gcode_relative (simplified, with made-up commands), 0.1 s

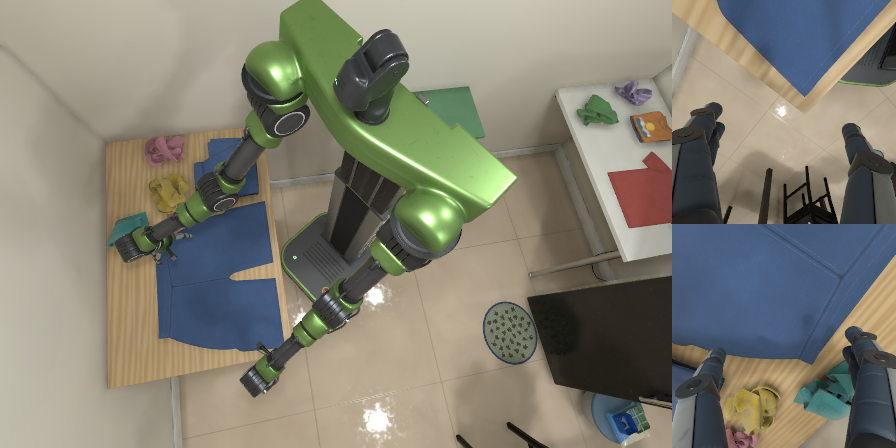R 547 -362 145, 0 0 -100, 100 0 0, 126, tips 0 -75 146, 12 74 147, -12 74 147. L 526 212 102, 0 0 -100, -100 0 0, 126, tips 0 75 145, 12 -74 147, -12 -74 147. Base. Camera 391 203 1524, -26 -15 -95, -72 69 9

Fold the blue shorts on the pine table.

M100 (base) 20.9 4.2 1.5
